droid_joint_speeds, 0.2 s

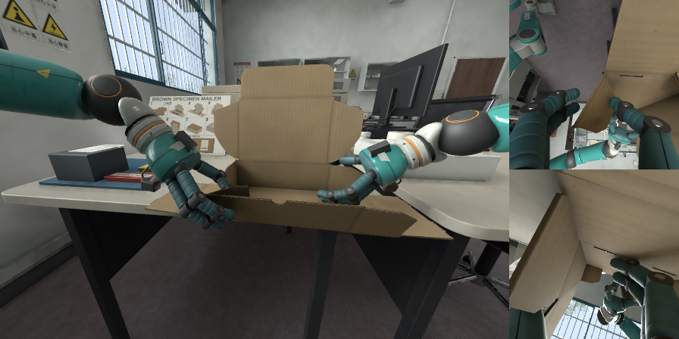R joints 78 71 -66 98 -42 32 -9, 547 -98 34, 17 85 -50, -93 -3 -37, 58, tips 0 -42 145, 12 31 145, -12 35 146. L joints 76 76 -61 120 -73 43 44, 427 87 36, -3 -71 -70, 100 -4 1, 42, tips 0 30 146, 12 -28 147, -12 -29 146. Torso joints 367. Base. Head 7 18. Camera 185 11 183, 94 11 -31, 12 -99 0

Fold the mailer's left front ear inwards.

[0.00, 0.00, 0.00, 0.00, 0.00, 0.00, 0.01, 0.55, 0.000, 0.000, 0.000, 0.000, 0.000, 0.000, 0.000, 0.000, 0.000, 0.05, -0.08, -0.04, 0.07, -0.17, -0.04, 0.22, 0.67, 0.000, 0.000, 0.000, 0.000, 0.000, 0.000, 0.000, 0.000, 0.000, 0.000, 0.000, 0.000, 0.00, 0.00, 0.00]
